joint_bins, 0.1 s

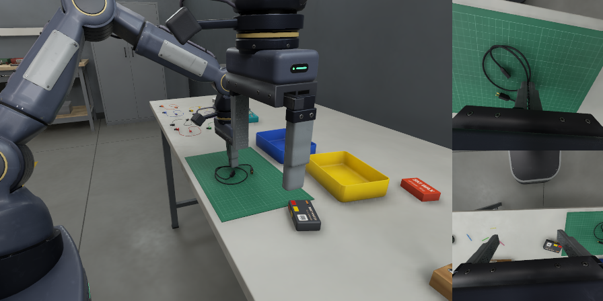R joints -38 19 -13 86 -14 84 28, 424 -100 210, 0 0 -100, 0 100 0, 110. L joints 5 37 2 83 -25 57 10, 553 266 21, 8 0 -100, -1 100 0, 2. Torso joints 444. Camera 264 -363 346, 36 85 -39, 92 -40 -2

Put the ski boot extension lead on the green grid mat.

128 128 128 128 128 128 128 255 127 129 127 127 127 129 129 62 128
